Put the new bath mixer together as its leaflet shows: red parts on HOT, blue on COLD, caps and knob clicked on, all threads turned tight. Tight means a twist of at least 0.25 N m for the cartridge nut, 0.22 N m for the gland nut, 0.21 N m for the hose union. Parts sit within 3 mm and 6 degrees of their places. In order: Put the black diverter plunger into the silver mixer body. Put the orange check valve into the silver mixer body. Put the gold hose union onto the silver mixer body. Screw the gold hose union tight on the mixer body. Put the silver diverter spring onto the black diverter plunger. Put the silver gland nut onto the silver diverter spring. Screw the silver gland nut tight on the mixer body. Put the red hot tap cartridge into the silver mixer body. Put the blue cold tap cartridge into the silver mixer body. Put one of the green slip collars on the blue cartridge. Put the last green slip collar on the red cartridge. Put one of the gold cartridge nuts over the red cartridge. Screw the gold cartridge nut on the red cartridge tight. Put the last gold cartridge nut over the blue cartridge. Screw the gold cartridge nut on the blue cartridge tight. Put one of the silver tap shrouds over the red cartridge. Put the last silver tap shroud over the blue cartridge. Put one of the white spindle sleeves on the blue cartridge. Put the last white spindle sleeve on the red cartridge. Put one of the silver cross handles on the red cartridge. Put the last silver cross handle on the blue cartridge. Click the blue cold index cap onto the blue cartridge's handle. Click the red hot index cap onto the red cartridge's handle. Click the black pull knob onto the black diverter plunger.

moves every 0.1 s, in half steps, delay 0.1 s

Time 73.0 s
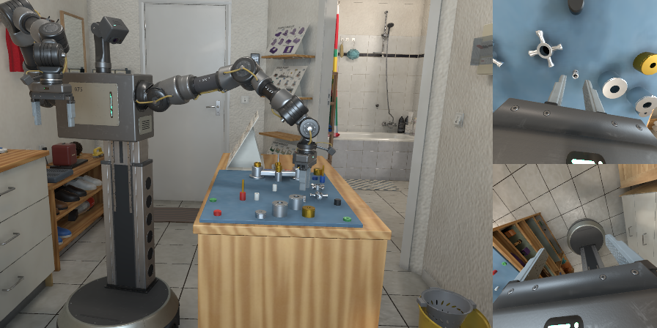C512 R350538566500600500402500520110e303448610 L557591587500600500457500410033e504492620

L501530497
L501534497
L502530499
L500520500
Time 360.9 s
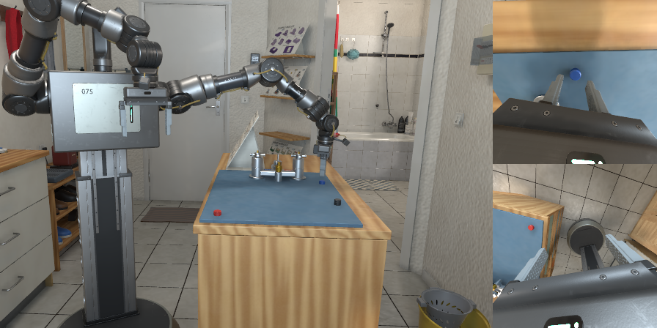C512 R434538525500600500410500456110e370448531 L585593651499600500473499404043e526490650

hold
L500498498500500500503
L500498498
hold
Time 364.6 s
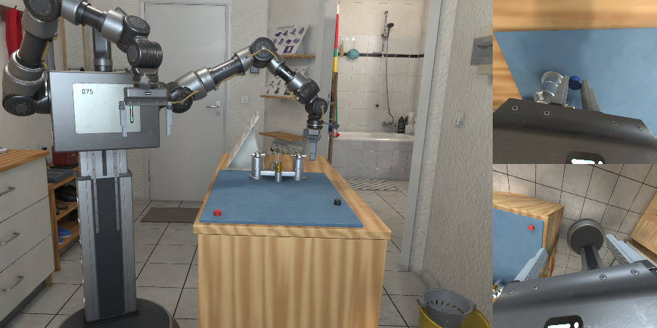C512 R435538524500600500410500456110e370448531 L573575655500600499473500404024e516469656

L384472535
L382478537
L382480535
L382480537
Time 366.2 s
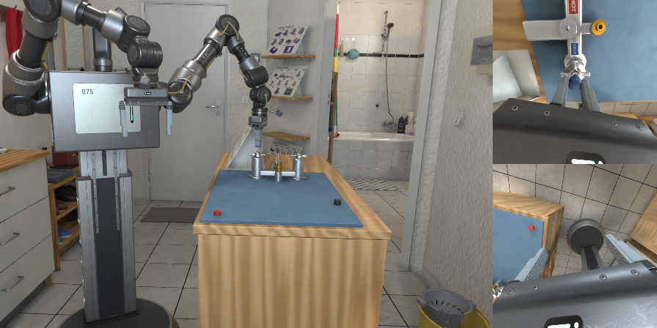C512 R435538524500600500410500456110e370448531 L518568672500600500473500404024e480448682

hold
hold
hold
hold
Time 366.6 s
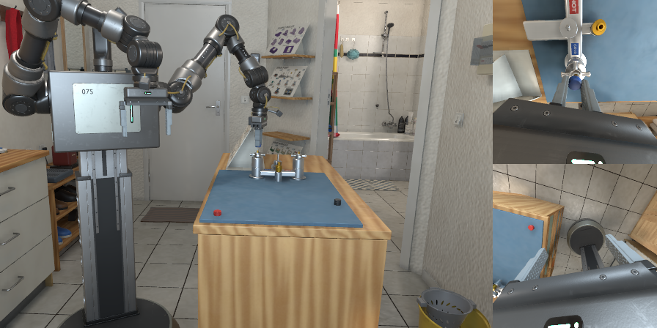C512 R435538525500600500410500456110e370448531 L518568673500600500473500404024e480448682

hold
L498502498
L499504496
L499508496
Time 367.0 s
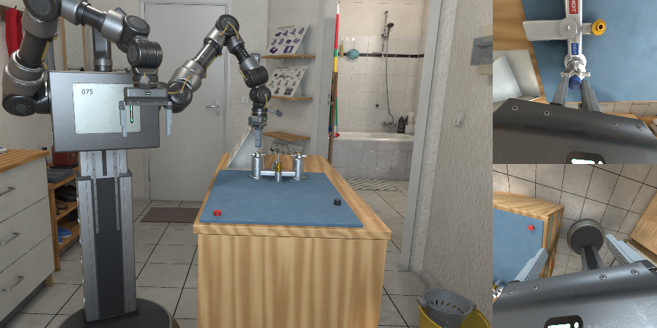C512 R435538524500600500410500456110e370448531 L518568673500600500473500404024e480448682

L500510498
L498512500
L500512500
L498512500
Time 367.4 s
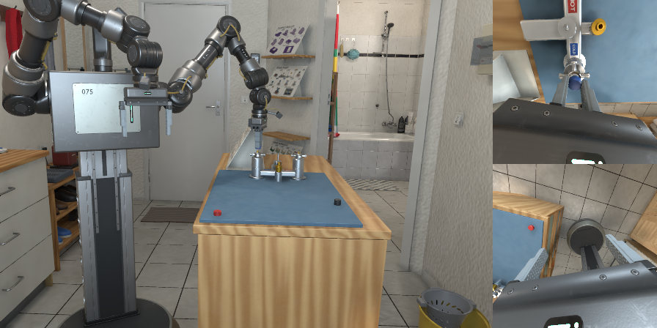C512 R435538524500600500410500456110e370448531 L518570672500600500473500404024e481449683

L500514500
L498514500
L500514500
L500512500
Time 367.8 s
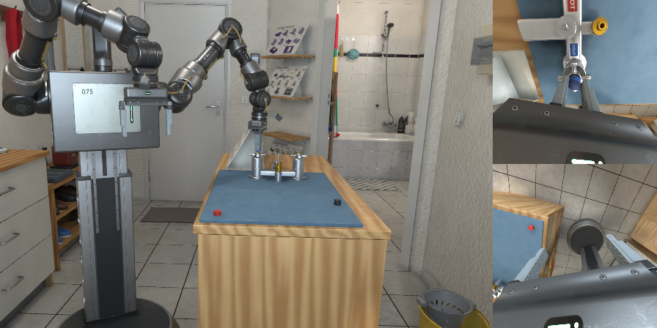C512 R435538524500600500410500456110e370448531 L518572672500600500473500404024e483450683

L500512500
L500512500
L500516500
L500518498
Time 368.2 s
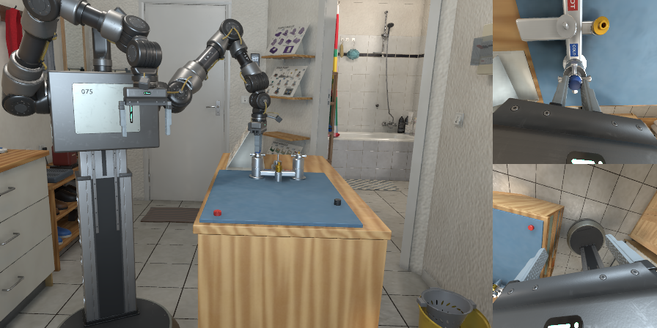C512 R434538524500600500410500456110e370448531 L518574672500600500473500404024e484452684

L500520498
hold
L504502501500500500500
L502500500
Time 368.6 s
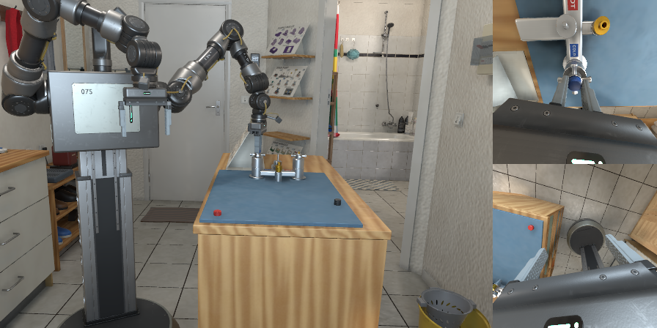C512 R434538524500600500410500456110e370448531 L518575672500600500473500404024e485452684

L502500500500500500500
hold
hold
hold
L500500498500500500511
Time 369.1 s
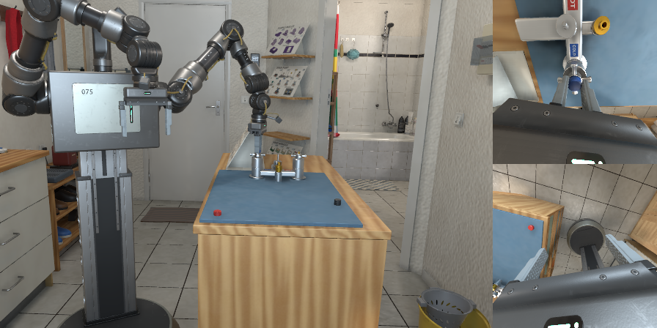C512 R434538524500600500410500456110e370448531 L518575672500600500473500404024e484452684

hold
hold
hold
L500498500
L498486500
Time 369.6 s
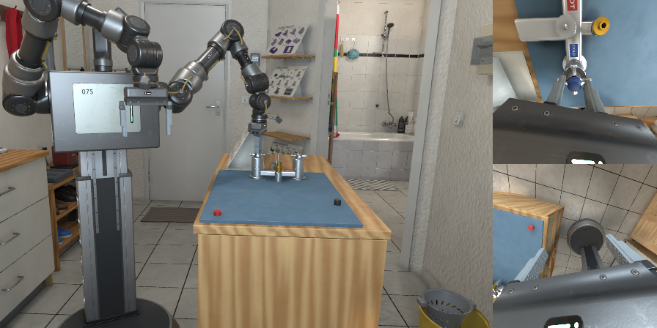C512 R435538524500600500410500456110e370448531 L518575672500600500473500404035e484452684

L500472500
L498462500
L498460500
L498472500
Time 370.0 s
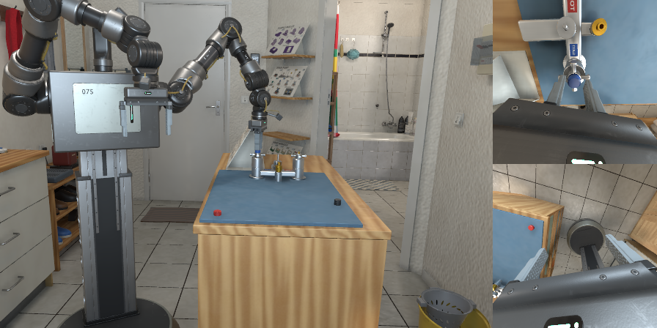C512 R435538525500600500410500456110e370448531 L518572672500600500473500404035e482449683

hold
hold
hold
hold
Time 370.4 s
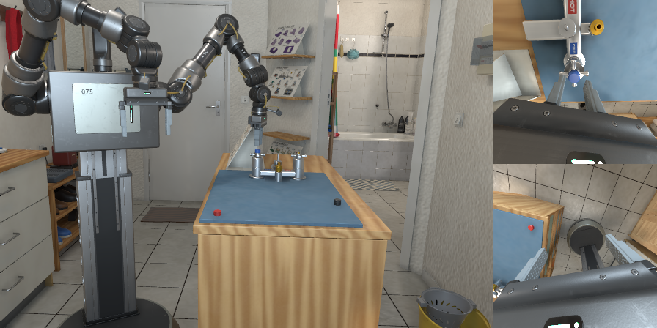C512 R434538524500600500410500456110e370448531 L518567672500600500473500404035e479447682

hold
B500500491
B500500475
R498500498 L500498498 B500500455
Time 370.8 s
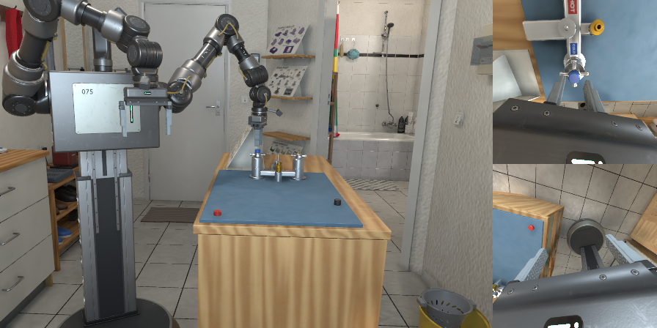C512 R434538524500600500410500456110e370448531 L518567672500600500473500404035e480447681

L501498494 B500500442
L498498494500502500500 B500500436
L498498496 B500500437
R498500500 B499500447
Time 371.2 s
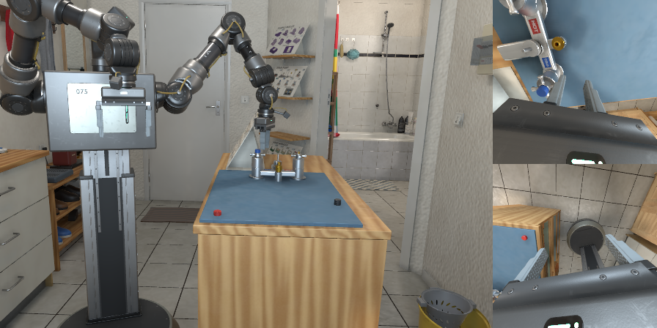C512 R422538517500600500405500468110e356448532 L524567652500600500461500408035e488447664

B499500462
R500500504 L501502506 B499500482
R503500504
R505500503 L501500504500498500500
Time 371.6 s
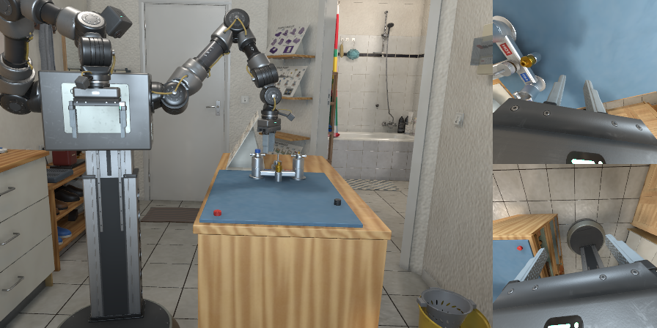C512 R406538510500600500402500481110e346448534 L526567630500600500448500415035e492447650

L500500502
hold
hold
hold
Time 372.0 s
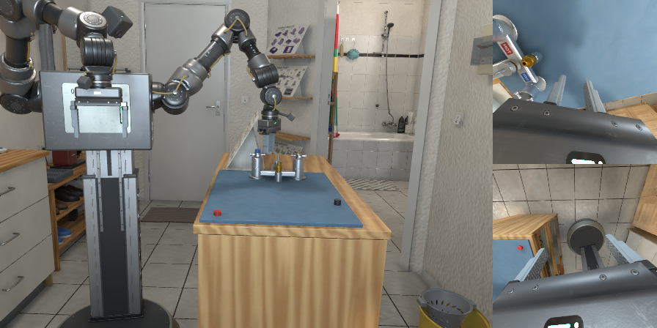C512 R407538511500600500402500481110e347448534 L527567631500600500449500414035e492447651

hold
hold
L498502486500500500510
L496506470
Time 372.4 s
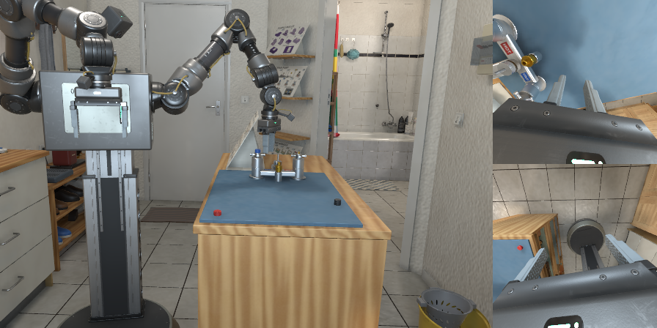C512 R407538511500600500402500481110e347448534 L527567631500600500449500414035e492447651

L493510448
L492516430
L488520411
L482524398
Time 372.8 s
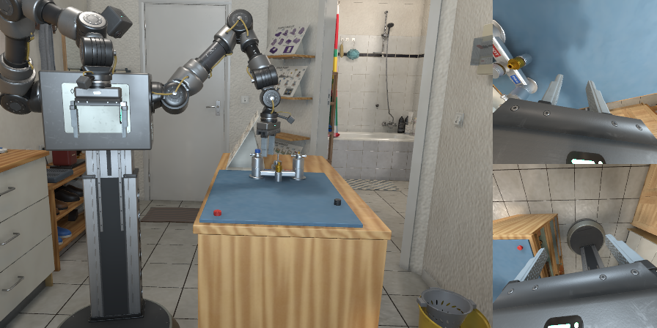C512 R407538511500600500402500481110e347448534 L525569621500600500449500414045e496448647

L477524390
L470524389
L465524390
L461524392e541524416
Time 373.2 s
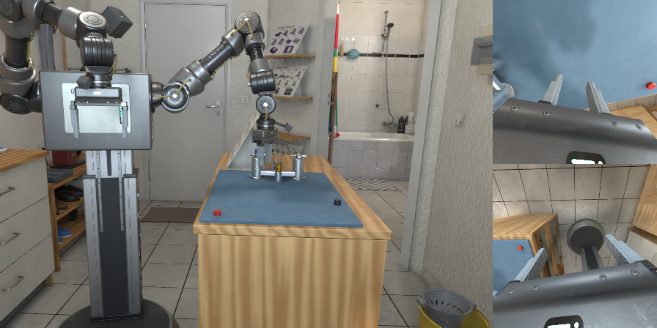C512 R407538511500600500402500481110e347448534 L521574601500600501449500414045e505452635

L455526393e536524410
L451526396e531526405
L445526397e525528402
L442524401e516524395
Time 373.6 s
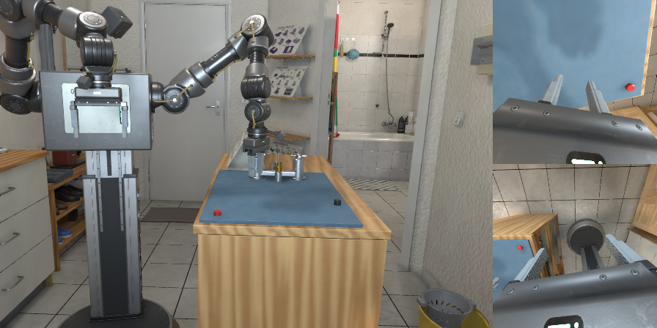C512 R407538511500600500402500481110e347448534 L512579581500600501449501414045e512457618

L436524404e505520388
L431522407e494518384
L427524409e495528392
L425524413e496538402
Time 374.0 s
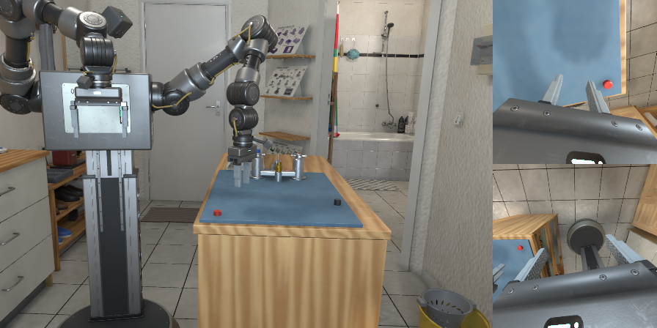C512 R407538511500600500402500481110e347448534 L500584563500600501449501414045e513461597

L429524421e500546415
L434524432e497548424
L449528451e502550441
L463532469e506548457
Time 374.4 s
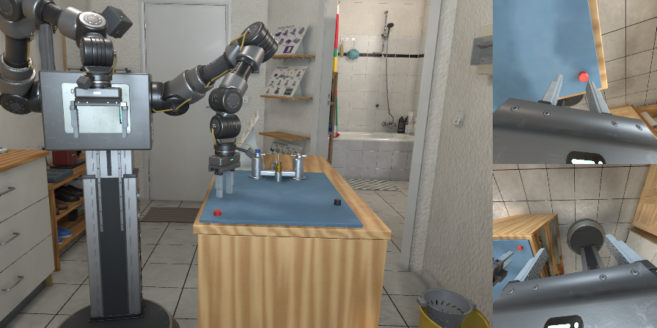C512 R407538511500600500402500481110e347448534 L487588549500600501449501414045e512469579

L480528485e509538475
L493518495
L500508498
L500504500
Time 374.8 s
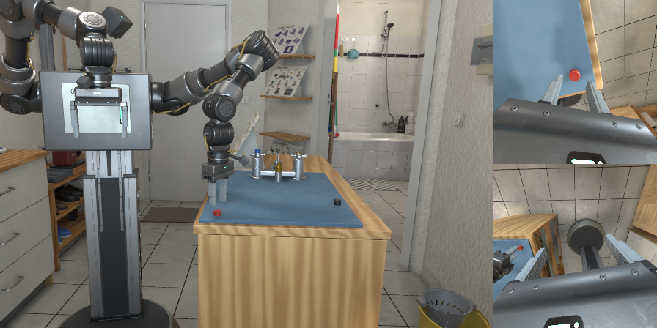C512 R407538511500600500402500481110e347448534 L483593546500600500449500414045e513476573

hold
hold
hold
L498512502
L498526502
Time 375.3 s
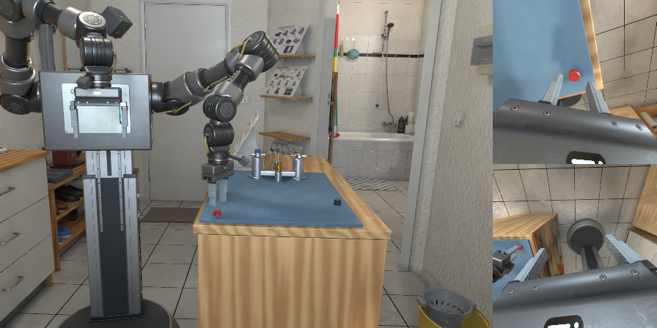C512 R407538511500600500402500481110e347448534 L483593546500600500449500414045e513476572

L498536502
L500536500
L500528500
L500518500
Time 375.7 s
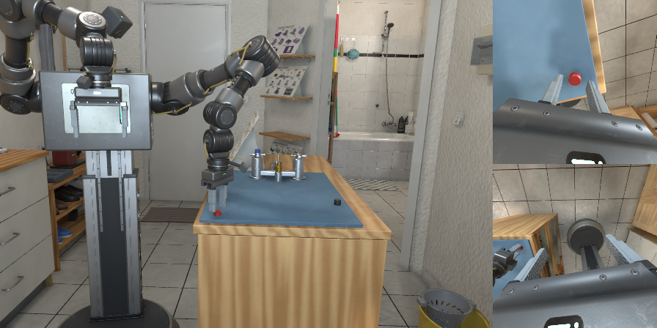C512 R407538511500600500402500481110e347448534 L483599546500600500449500414045e513480569

hold
hold
hold
L500500500500500500460
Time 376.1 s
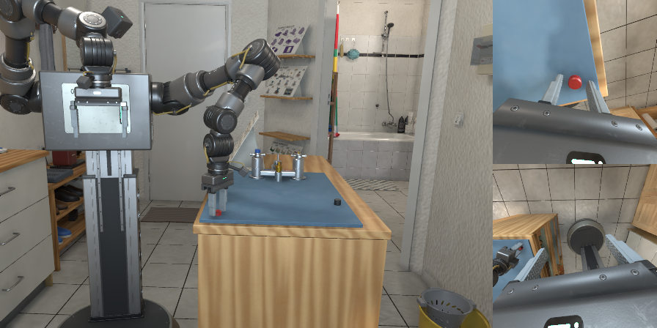C512 R407538511500600500402500481110e347448534 L483601546500600500449500414045e514482568

L500500500500500500460
L500500500500500500460
L498500500500500500465
hold
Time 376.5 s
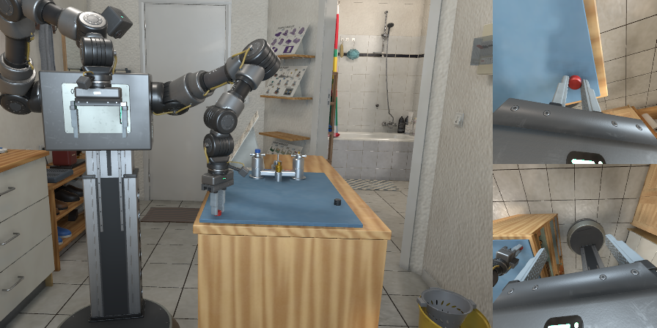C512 R407538511500600500402500481110e347448534 L483602546500600500449500414024e514482568

hold
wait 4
L502486502
L505470505
L515456520
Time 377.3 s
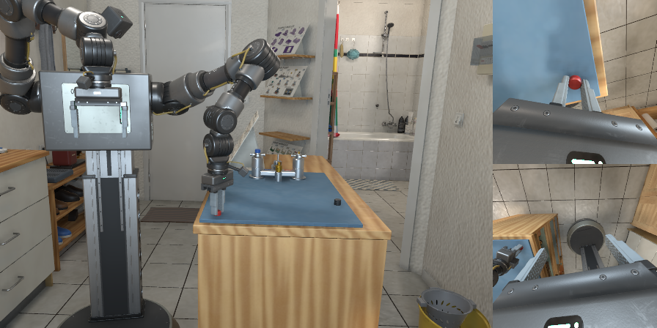C512 R407538511500600500402500481110e347448534 L483601546500600500449500414024e514482568

L530452538500498500500
L549458562500496500500
L564466580
L571474591502496500500
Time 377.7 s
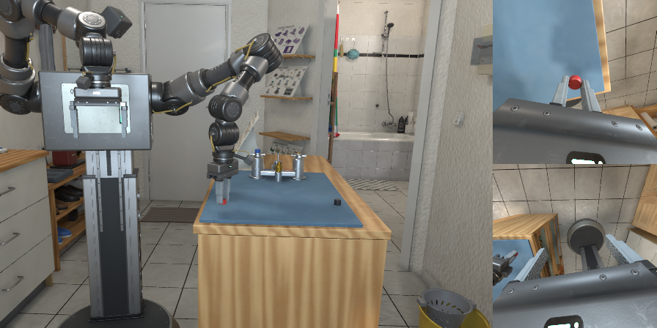C512 R407538511500600500402500481110e347448534 L488593552500600500450500413024e518477582

L571476593502494498500e535512651
L570476595e511492640
L568476596502496498500e494472632
L568474598502496500500e476460618
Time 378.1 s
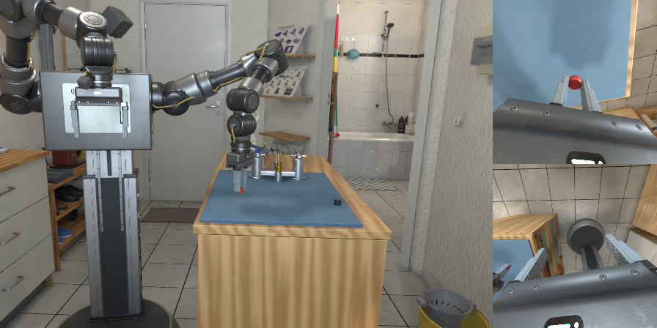C512 R408538511500600500402500481110e347448534 L502588569499600500452499412024e525478610

L568474598502494500500e469462613
L568474600502494498500
L566474600500494498500
L566474600
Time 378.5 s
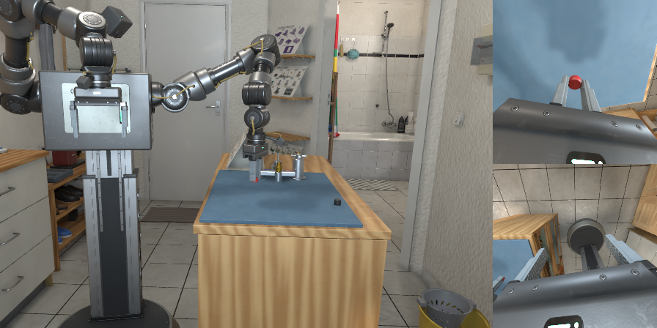C512 R407538511500600500402500481110e347448534 L514583587499600500455500411024e520471632

L564472600500496500500
L564472600502494500500
L562474600
L561474603502494500500
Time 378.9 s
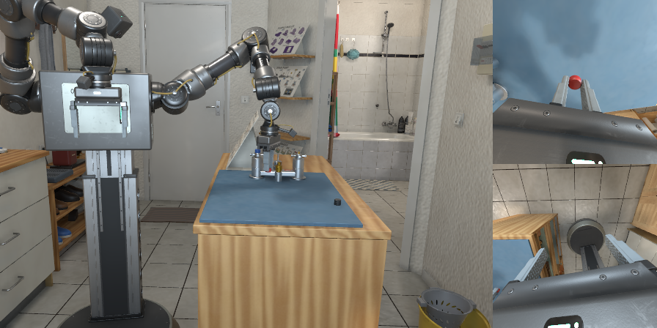C512 R407538511500600500402500481110e347448534 L525579604500600500457499410024e510463646

L559474603500496500500
L559474603500494500500
L559474603
L556474601502496498500
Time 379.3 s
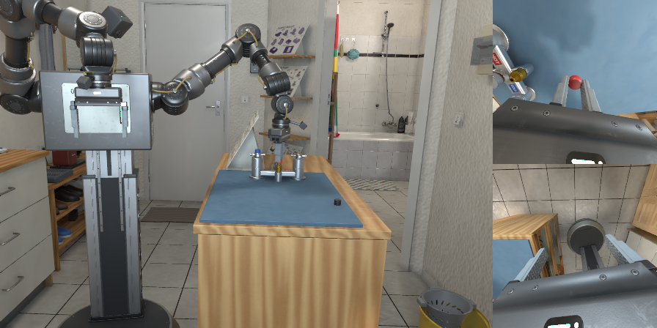C512 R407538511500600500402500481110e347448534 L538574626499600500461499408024e503460655

L557474605502496498500
L553476604500494500500
L553474604500494500500
L551474604e502504502
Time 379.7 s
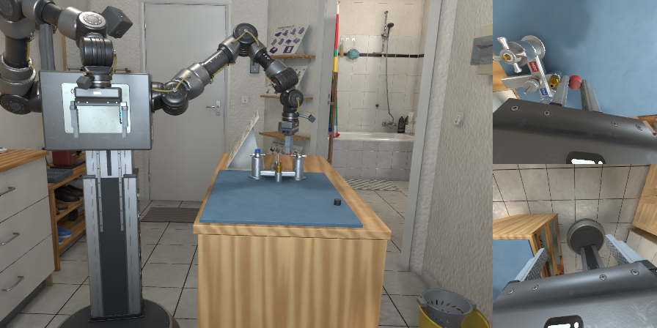C512 R407538511500600500402500481110e347448534 L548569642500600500463500407024e500459659

L551476604502496500500e510508497
L544482597502496500500
L537492580
L526508555
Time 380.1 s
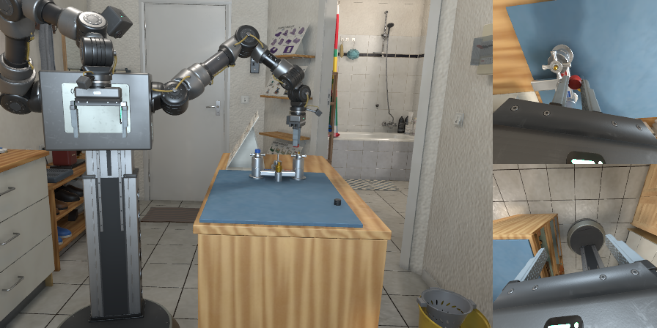C512 R407538511500600500402500481110e347448534 L559564664499600500466500406024e501461659

L515520534502498500500
L506522515
L503514506
L500506500
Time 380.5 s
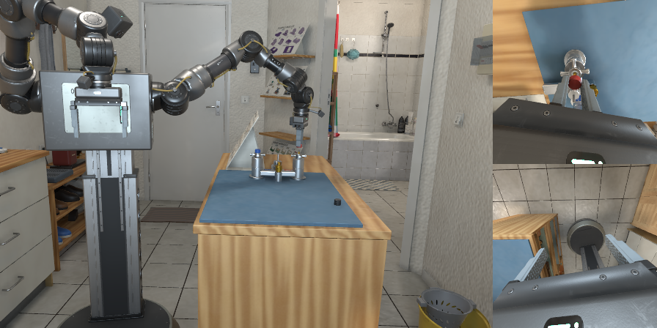C512 R407538511500600500402500481110e347448534 L562567672499600500468500405024e504466660

L498502498
hold
hold
hold
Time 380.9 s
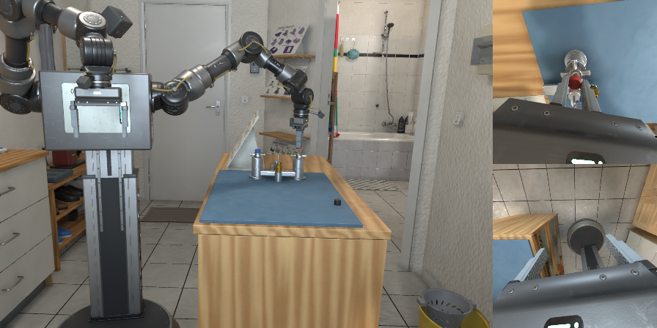C512 R407538511500600500402500481110e347448534 L562568672499600501468500405024e504466660

L500502498
L500504498
L501508496
L502510498
L500512498
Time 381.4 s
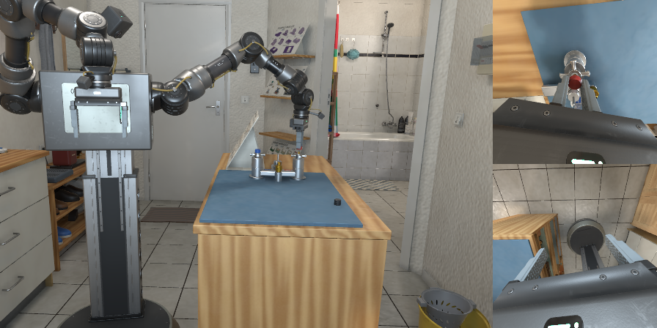C512 R407538511500600500402500481110e347448534 L562569672499600501468500405024e505467660

L498512500
L498512500
L500512500
L500512500
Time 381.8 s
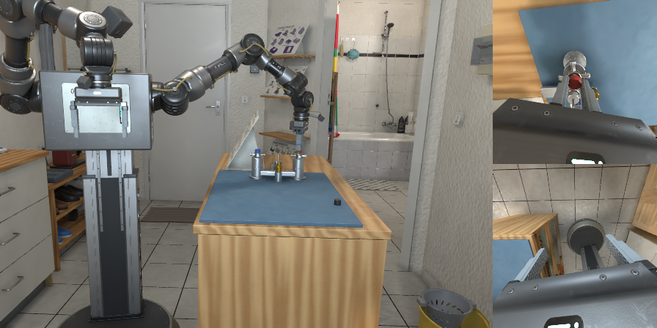C512 R407538511500600500402500481110e347448534 L562572672499600501468500405024e505468661

L500514500
L500518500
L500516500498500500500
L500514498
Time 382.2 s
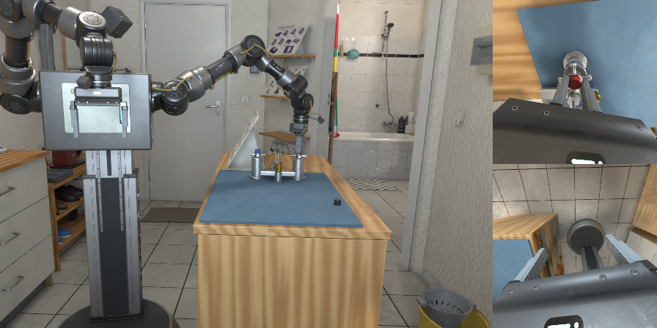C512 R407538511500600500402500481110e347448534 L562574672499600501468500405024e506469661

L500518498
L500522498
hold
L504504501500500500500
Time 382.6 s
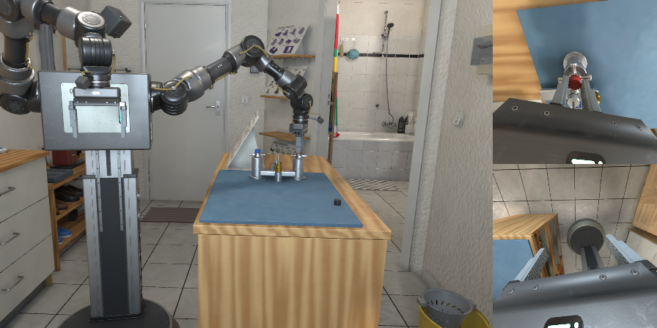C512 R407538511500600500402500481110e347448534 L562574672501600500468500405024e506470662

L502502500
hold
L502502500500500500500
hold
